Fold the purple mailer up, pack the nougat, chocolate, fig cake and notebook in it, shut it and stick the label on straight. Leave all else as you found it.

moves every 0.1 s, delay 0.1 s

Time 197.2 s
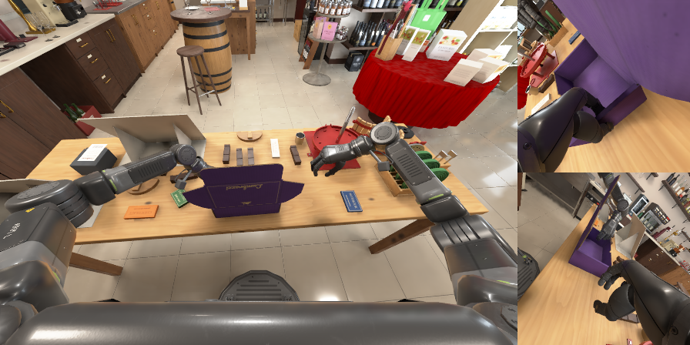C552 R555628352483599502402483510028t515525624i524568625m506568625r490541566l479539559e607595279 L452654346487599500401487499003t519465624i520447624m508447623r490456555l478458551e387583291 E500552

L499500478500481500500t501459477i500516492
L501500477500480500500
L502500478499479500500
L504500478499479500500e487496486
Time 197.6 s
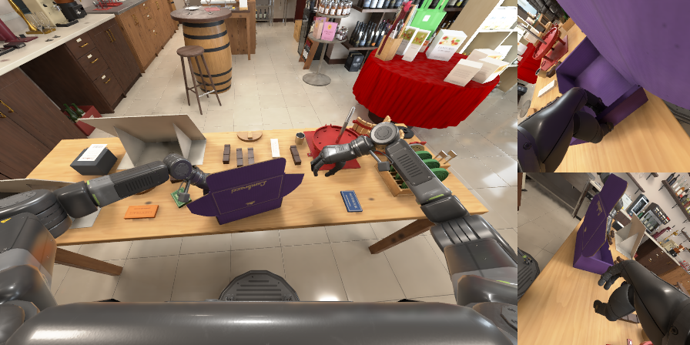C552 R555628352483599502402483510028t515525624i524568625m506568625r490541566l479539559e607595279 L452654337487599497405487472003t519465624i524447624m509447623r490456555l478458551e380582285 E500552

L505501479500480499500
L507501479500480499500
L508501480499480499500
L510501480499479500500
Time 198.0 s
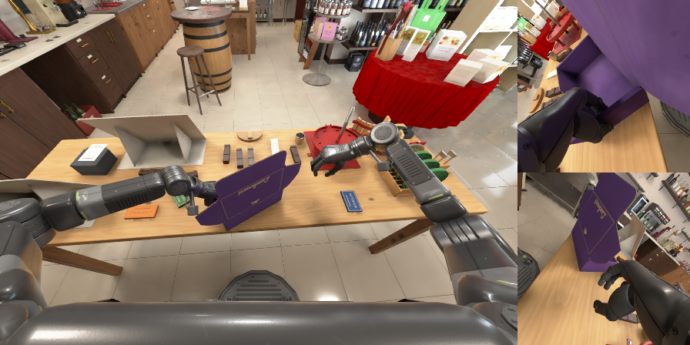C552 R555628352483599502402483510028t515525624i524568625m506568625r490541566l479539559e607595279 L455655330489599494416487447003t519466624i525447624m509447623r490456555l478458551e377582280 E500552

L510501482499479500500
L512501482500479499500
L513501483500480499500
L514501485500480499500
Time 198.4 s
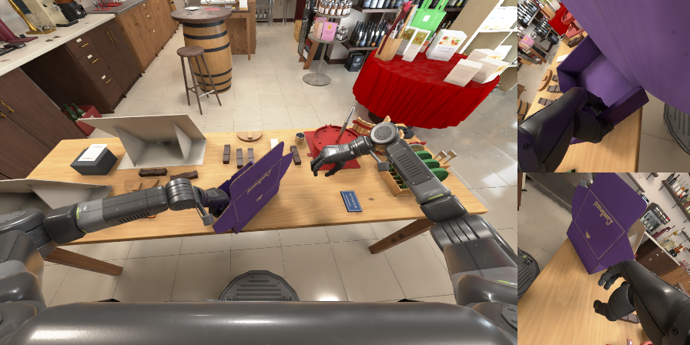C552 R555628352483599502402483510028t515525624i524568625m506568625r490541566l479539559e607595279 L459655324491599491432487428003t519465624i525447624m509447623r490456555l478458551e377586278 E500552

L514501487500480500500
L515501488500479500500
L516501489500479499500
L517501490500479499500e519521503
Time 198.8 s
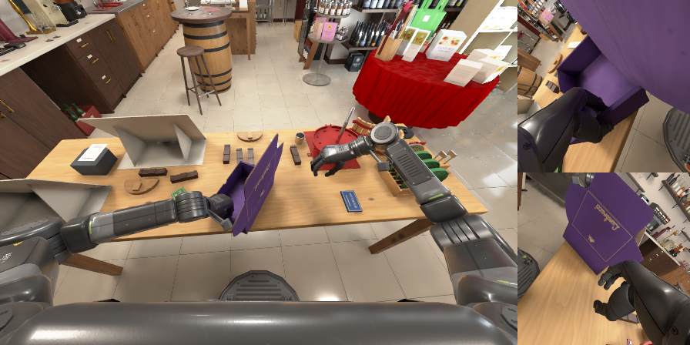C552 R555628352483599502402483510028t515525624i524568625m506568625r490541566l479539559e607595279 L465655319494599489457487411003t519465624i525447624m509447623r490456555l478458551e383596277 E500552

L517500492500480500500
L518500493500480500500
L518500495500479499500
L518500496500479499500
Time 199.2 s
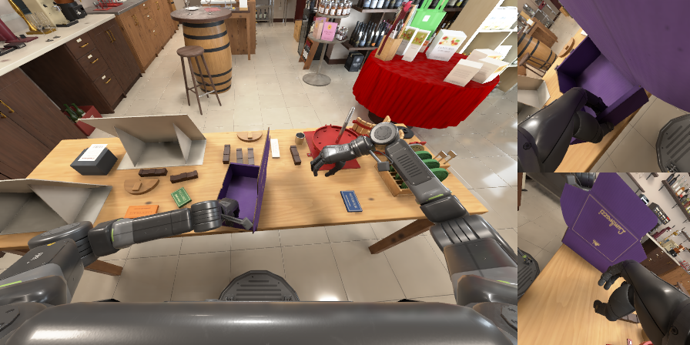C552 R555628352483599502402483510028t515525624i524568625m506568625r490541566l479539559e607595279 L472655316497599487483487402003t519465624i525447624m509447623r490456555l478458551e392604279 E500552

L517500497500481500500
L514500498500485500500
L510500499501489500500
L505500500501494500500
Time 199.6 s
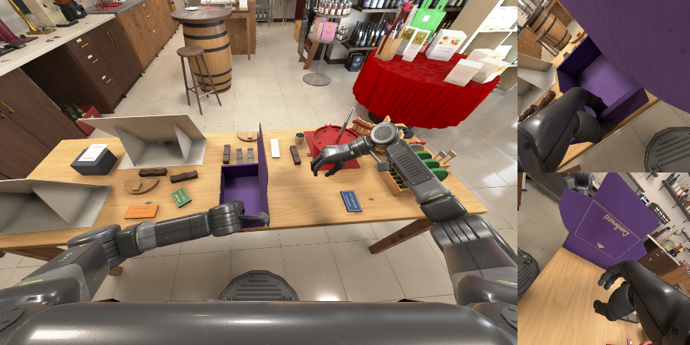C552 R555628352483599502402483510028t515525624i524568625m506568625r490541566l479539559e607595279 L478655315500599487505487401003t519465624i525447624m509447623r490456555l478458551e402611280 E500552

hold
hold
hold
L499500499501500499500t500477491i497508496m497507496
Lt499500500i500501500m500501500
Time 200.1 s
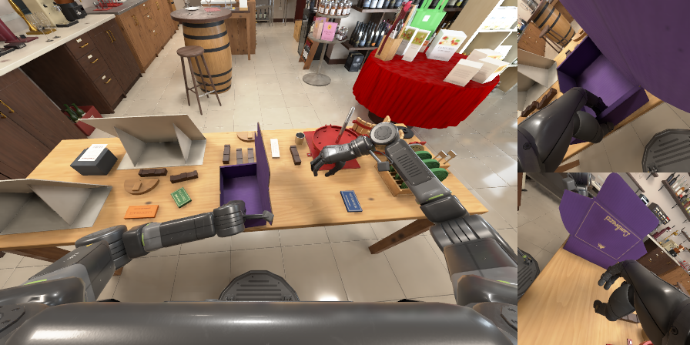C552 R555628352483599502402483510028t515525624i524568625m506568625r490541566l479539559e607595279 L479655315500599487507487401003t519466624i525447624m509447623r490456555l478458551e403611280 E500552

Lt500501500i500499500m501499500
Lt500501500i501499500m501498500
Lt500501500i500498500m501497500
Lt500501499i500497500m501497500
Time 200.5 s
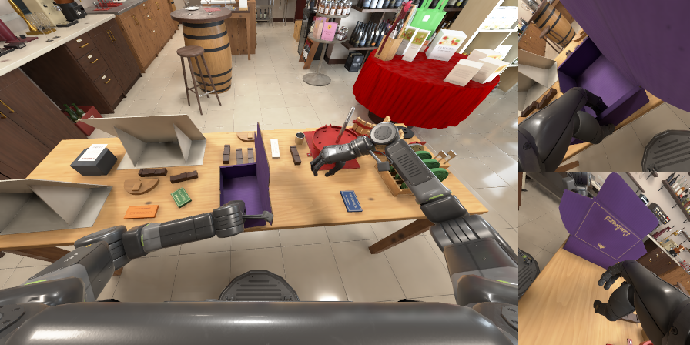C552 R555628352483599502402483510028t515525624i524568625m506568625r490541566l479539559e607595279 L479655315500599488507488401009t519469625i525445624m509445623r490456555l478458551e403611280 E500552

Lt498506499i501490500m500490501r500502504l501502502
Lt497508499i500487501m499488501r500502505l500501503
Lt497506500i499490501m499490501r500503510l501502505
Lt498502500m498495501r500501509l501500504
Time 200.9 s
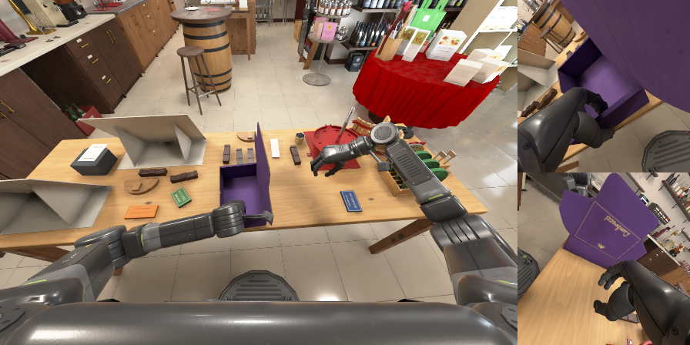C552 R555628352483598502402483510028t515525624i524568625m506568625r490541566l479539559e607595279 L479654315500599488507488401026t517475624i525434625m509435624r490458557l478459553e403611280 E500552

Lm498498501r500501508l501500502
Lr500500508l500500502
Lt499500500r500500503
Lr500500499l500500502
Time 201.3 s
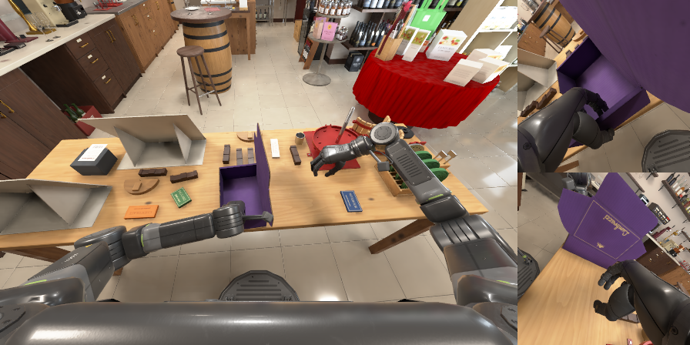C552 R555628352483599502402483510028t515525624i524568625m506568625r490541566l479539559e607595279 L479655315500599488507488401029t516476624i524431625m507431625r490460568l478460557e403611279 E500552

Lr500500498
Ll501500501
L499496500
L499490500l500501501
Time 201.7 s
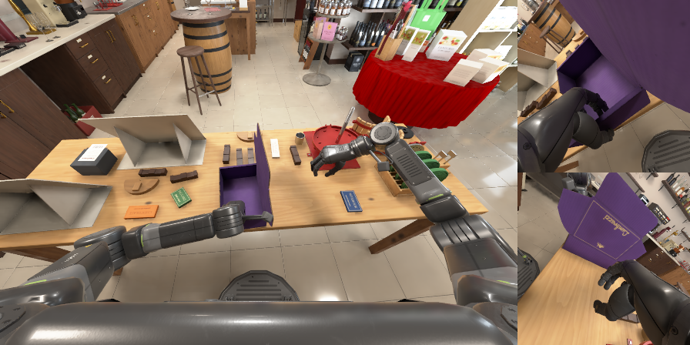C552 R555628352483599502402483510028t515525624i524568625m506568625r490541566l479539559e607595279 L479655315501599488507488401029t515476624i524431625m507431625r490460566l479460559e403611280 E500552

L499480499e501495509
Re503498499 L500470499e502493513
L500464499e504492514
L500462499e506492513
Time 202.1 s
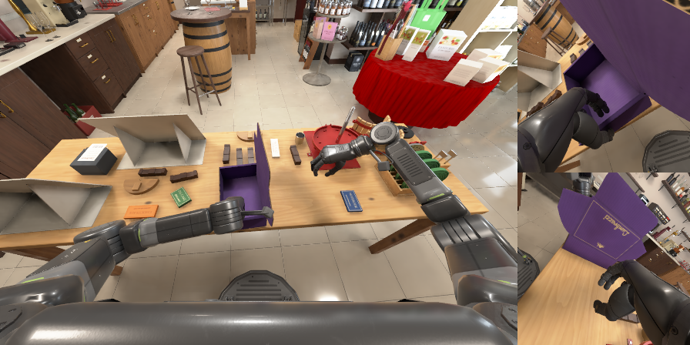C552 R555628352483598502402483511028t515525624i524568625m506568625r490541566l479539559e607594279 L479646315501599488507488401029t515476624i524431625m507431625r490460566l478461560e403609282 E500552

L499469499e505493511
L499479499
L499489500
R499499499 L499495499
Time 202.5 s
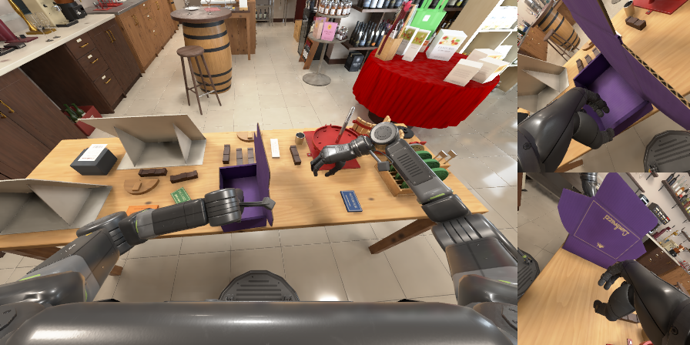C552 R555628352483598502402483510028t515525624i524568625m506568625r490541566l479539559e607594279 L479635315501599488507488401029t515476624i524431625m507431625r490460566l478461560e405607287 E500552

hold
hold
hold
L498500502500503500500
L496499504500507499500
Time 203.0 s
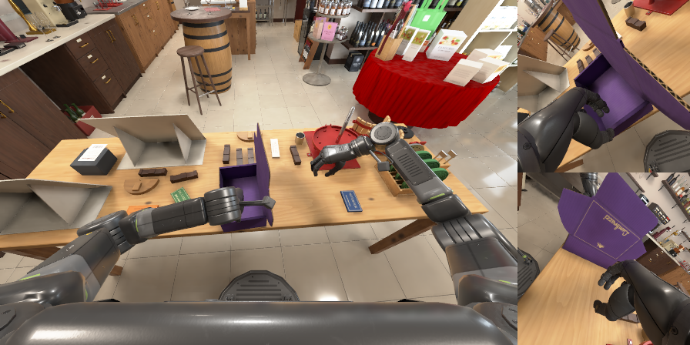C552 R555628352483598502402483510028t515525624i524568625m506568625r490541566l479539559e607594279 L479635315500599488506488401029t515476624i524431625m507431625r490460566l478461560e404606287 E500552

L492499507501513499500
L490498509502517499500
L489499511502520499500
L489499511501521498500
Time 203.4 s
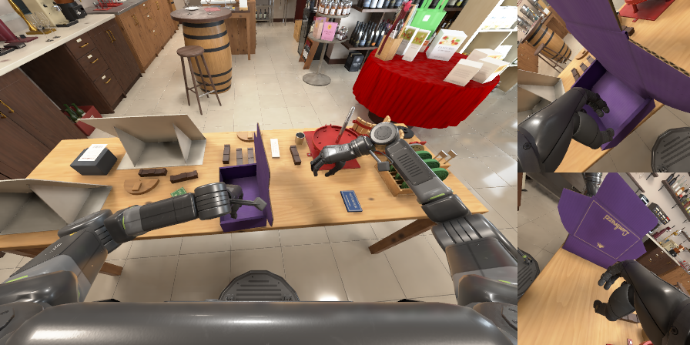C552 R555628352483598502402483510028t515525624i524568625m506568625r490541566l479539559e607594279 L476634319499599489484489402029t515476624i524431625m507431625r490460566l478461560e396602286 E500552

L489499511501521498500
L489498512502520498500
L489498512502520499500
L488499511502521499500
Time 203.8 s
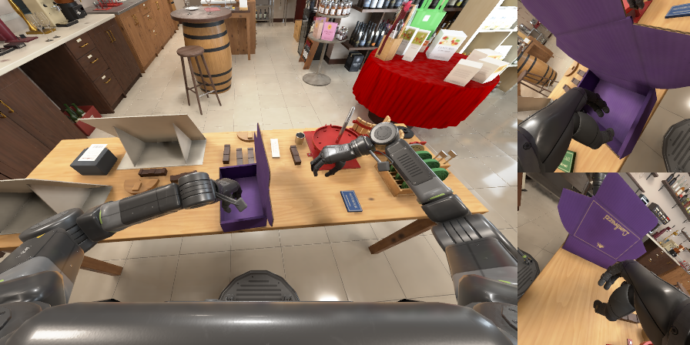C552 R555628352483599502402483510028t515525624i524568625m506568625r490541566l479539559e608594279 L471634324498600492457491410029t515476624i524431625m507431625r490460566l478461560e387595283 E500552

L488499511501521498500
L488499512501521498500
L489498512502521498500e487482498
L489498511502521499500e489483500
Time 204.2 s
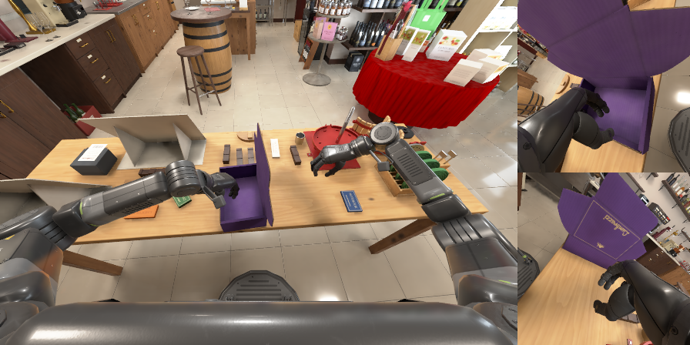C552 R555628352483599502402483510028t515525624i524568625m506568625r490541566l479539559e608594279 L467634329498600494432494427029t515476624i524431625m507431625r490460566l478461560e380588281 E500552

L489499511502520499500e492485500
L490499511501521499500
L489499511502521499500
L489499511502521498500
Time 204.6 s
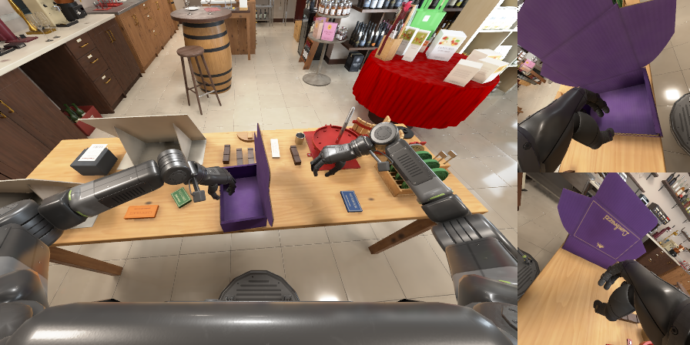C552 R555628352483599502402483510028t515525624i524568625m506568625r490541566l479539559e608594279 L463634334498600497414496449029t515476624i524431625m507431625r490460566l478461560e378583281 E500552

L489498511502521498500
L489499511501521499500
L491502510501519499500
L492506508501516499500
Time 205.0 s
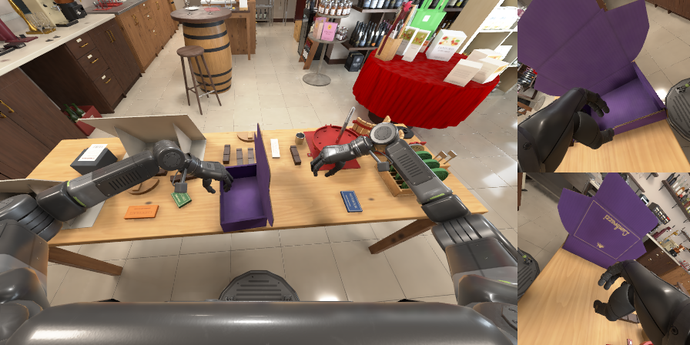C552 R555628352483599502402483510028t515525624i524568625m506568625r490541566l479539559e608594279 L459635339499600499403499474029t515476624i524431625m507431625r490460566l478461560e379581283 E500552

L494514504501511500500
L497521501
L499527499500502500500
L500527499
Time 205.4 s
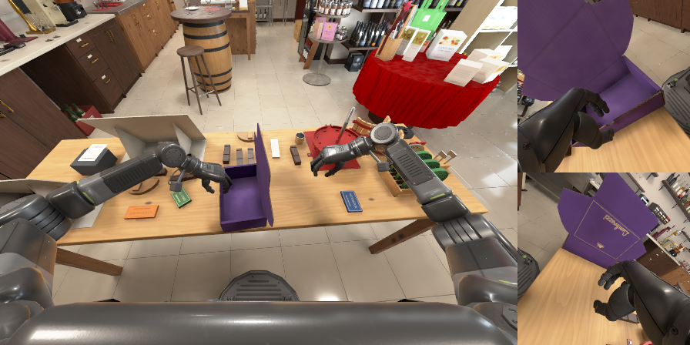C552 R555628352483599502402483510028t515525624i524568625m506568625r490541566l479539559e608594279 L457641341499600499401499484029t515476624i524431625m507431625r490460566l478461560e381584284 E500552

L500525499
L500520500
L499512499
L499505499
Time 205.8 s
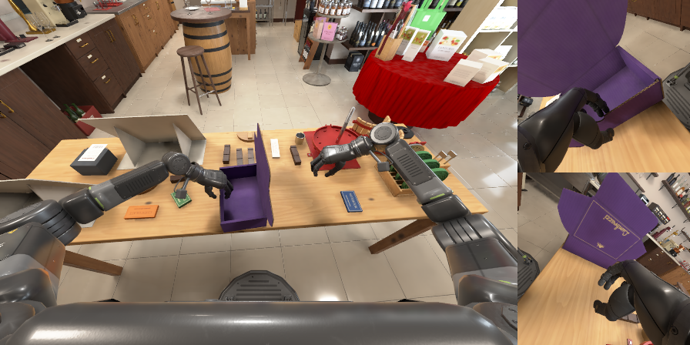C552 R555628352483599502402483510028t515525624i524568625m506568625r490541566l479539559e608594279 L457651341500600499401500484029t515476624i524431625m507431625r490460566l478461560e383588283 E500552

hold
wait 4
L501498499
hold
hold
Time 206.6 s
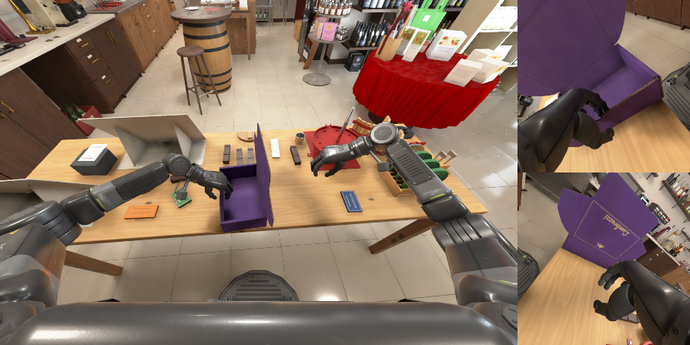C552 R555628352483599502402483510028t515525624i524568625m506568625r490541566l479539559e608594279 L457651341500600499401500484029t515476624i524431625m507431625r490460566l478461560e383589283 E500552

hold
Lt500496500i500503500m500505500
hold
Li500504500m500505500
Lt500497500i500503500m500505500
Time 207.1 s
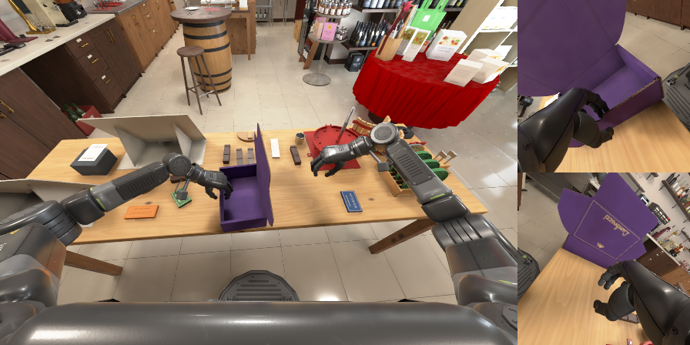C552 R555628352483599502402483510028t515525624i524568625m506568625r490541566l479539559e608594279 L458651341500600499401500484024t515473624i524434625m507435625r490460566l478461560e383588283 E500552

Lt500497500i500504500m500505500
Lt500497500i500504500m500505500
Lt500497500i500504500m500505500
Lt500497500i500504500m500505500
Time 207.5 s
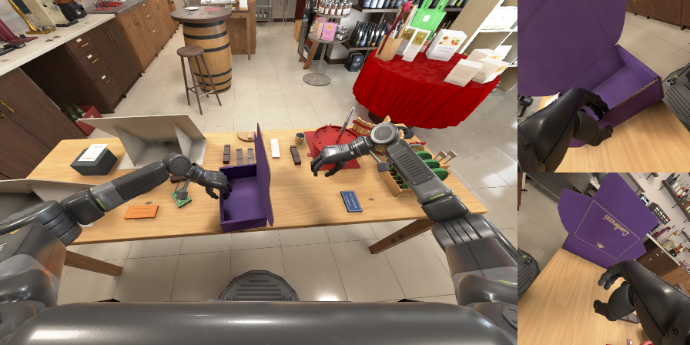C552 R555628352483599502402483510028t515525624i524568625m506568625r490541566l479539559e608594279 L458651341500600499401500484014t515470624i524439625m507442625r490460566l478461560e383588283 E500552

Lt500497501i500504501m499505500
Lt500497501i500504501m499506500
Lt500496500i499505500m500500499
Lt500494499i499507499
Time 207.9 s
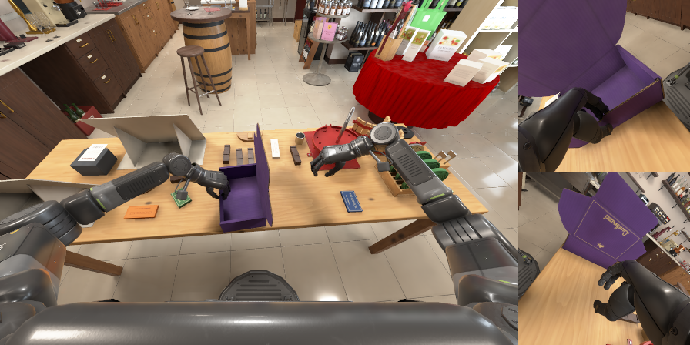C552 R555628352483599502402483510028t515525624i524568625m506568625r490541566l479539559e608594279 L458651341500600499401500484005t515466625i524444626m506448626r490460566l478461560e383588283 E500552

Lt500494500m500498500
Lt500493498i499503499m500503499r500500499
Lt502477490i497510495m499512495r500500497l501500498
Lt505464479i495518490m498518489
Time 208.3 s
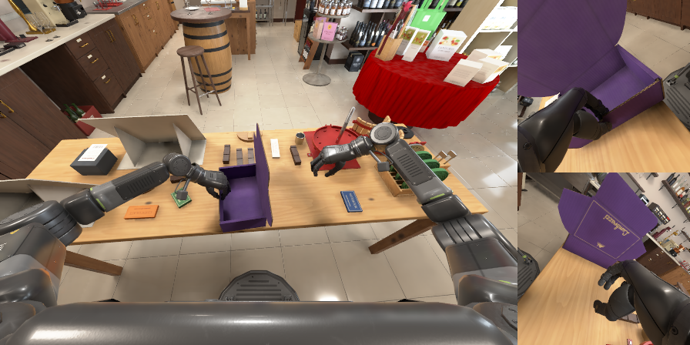C552 R555628352483599502402483510028t515525624i524568625m506568625r490541566l479539559e608594279 L458651341500600499401500484000t515462625i523448626m506447625r490460566l478461560e383589283 E500552

Lt506461476i495520489m498519488r500500497l501499497
Li495521489m498519488r500500497
Li493520490m498519489r500500497l501500497
L499500498r500500497l500500498
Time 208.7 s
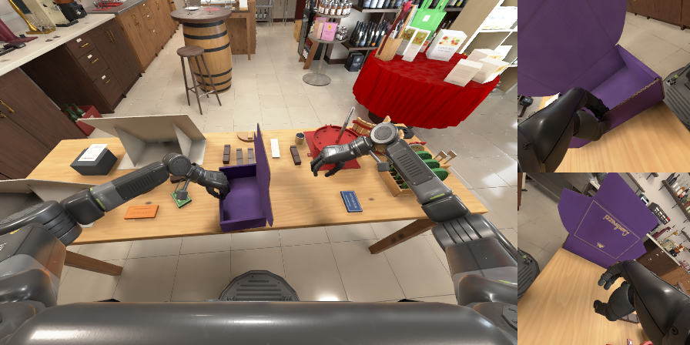C552 R555628352483599502402483510028t515525624i524568625m506568625r490541566l479539559e608594279 L458651341500600499401500484000t515460623i523448625m506448624r490460562l479460556e383589283 E500552

L499500498500499500500i495521489r500500497l500500498
L500500497500497500500
L500499494501493500500r500499497l500499498
L500500490500488500500
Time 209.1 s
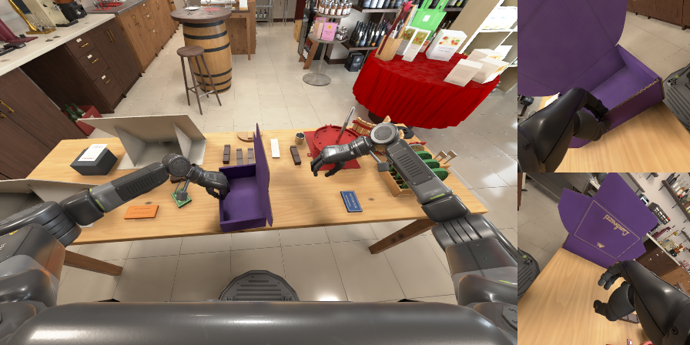C552 R555628352483599502402483510028t515525624i524568625m506568625r490541566l479539559e608594279 L458651340500600499401500483000t515460623i523449625m506448625r490460559l479460554e383589283 E500552

L500500487500483501500
L501500485500481501500m498520488r499499499l500499498
L502500485500480500500
L503500485500479500500
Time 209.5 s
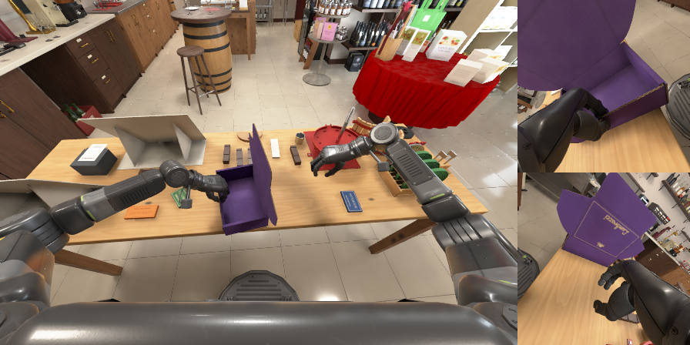C552 R555628352483599502402483510028t515525624i524568625m506568625r490541566l479539559e608594279 L458651336499600500407499463000t514460623i522450625m506448625r490459557l478459552e379588278 E500552

L504500486500479500500i496518490m498520487r500499499
L505500487500479500500e498507490
L506500487500479500500
L507500488500480500500
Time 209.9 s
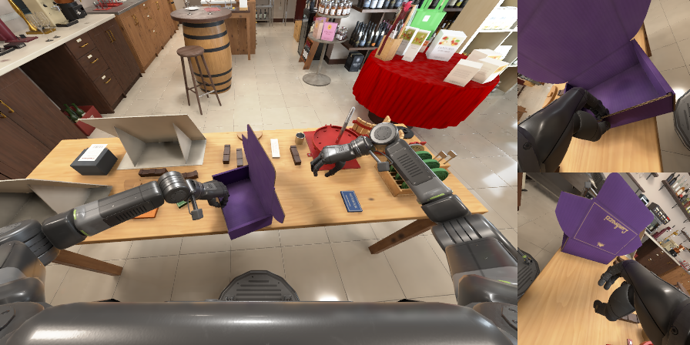C552 R555628352483599502402483510028t515525624i524568625m506568625r490541566l479539559e608594279 L459651331500600500421500439000t513461623i523451624m506447625r490458556l478458551e377590273 E500552

L508500489500480500500t509461477i495515492m498522486r500499500
L508499490500479500500
L508500491499479500500
L509500492500479500500t510461476i495514492m497523485
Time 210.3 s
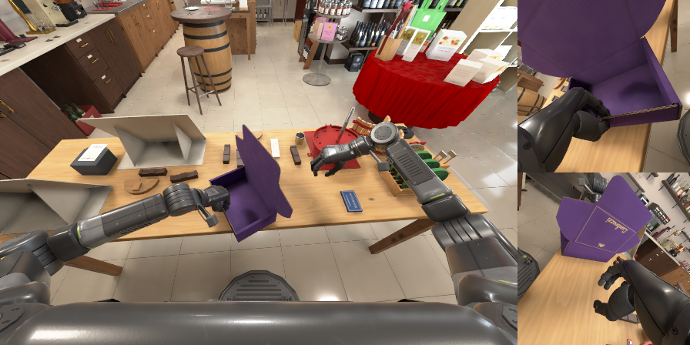C552 R555628352483599502402483510028t515525624i524568625m506568625r490541566l479539559e608594279 L463651326500600500443500418000t513461623i524452624m507447625r490457556l478458551e380598269 E500552

L510500493500479500500
L510500493500479500500
L510499495500479500500
L510499495500479500500
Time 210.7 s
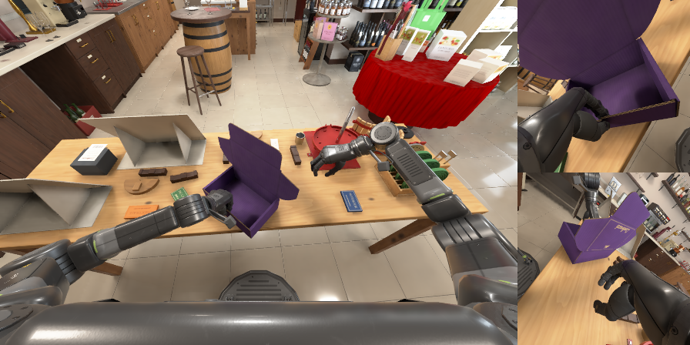C552 R555628352483599502402483510028t515525624i524568625m506568625r490541566l479539559e608594279 L466651324500600500469500405000t513460623i521451624m507447625r490457556l478458551e387607268 E500552

L510499497500479500500e526520504
L510500497500480500500t511461476i497517491
L511499499500480501500
L511499499499480501500
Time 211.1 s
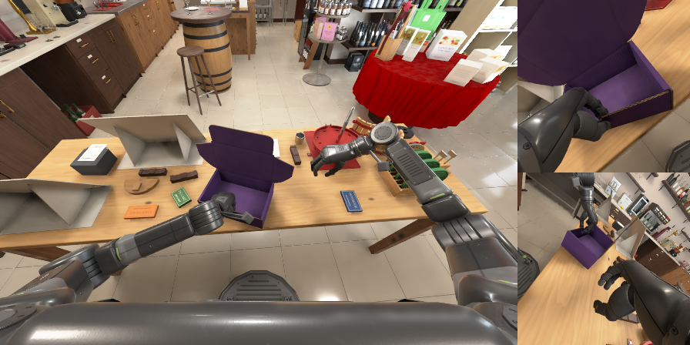C552 R555628352483599502402483510028t515525624i524568625m506568625r490541566l479539559e607594279 L470651323500600500493500400000t514460623i522450624m507447625r490457556l478458551e395613268 E500552

L511499501500480500500
L510500502500480500500
L509500502500481500500
L508499502500483500500
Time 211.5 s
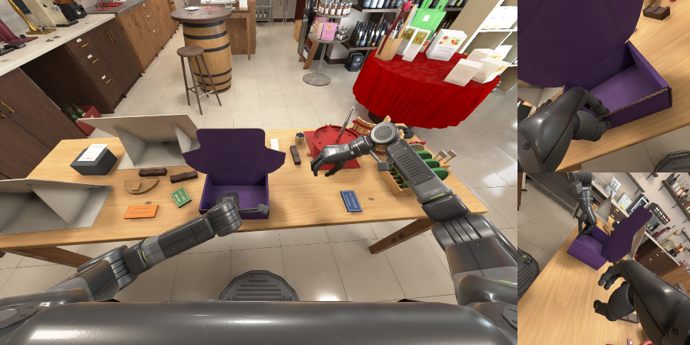C552 R555628352483599502402483510028t515525624i524568625m506568625r490541566l479539559e607594279 L475651323500600500524500403000t514460623i523450624m507447625r490457556l478458551e411621270 E500552

L505499502500489500500
L503500501500494500500
L500500500500497500500
hold
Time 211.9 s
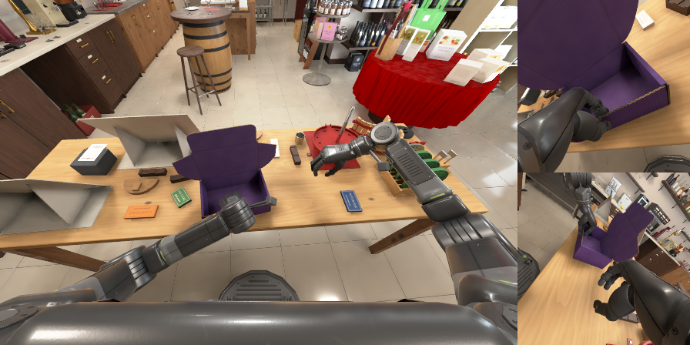C552 R555628352483598502402483510028t515525624i524568625m506568625r490541566l479539559e607594279 L477651324500600500537500407000t515460623i523450624m507448624r490457556l478458551e415623270 E500552

hold
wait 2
Lt507470485i496513494m498517490
Lt503489496i499505498m499506497
Lt500501500i502500500m500499500
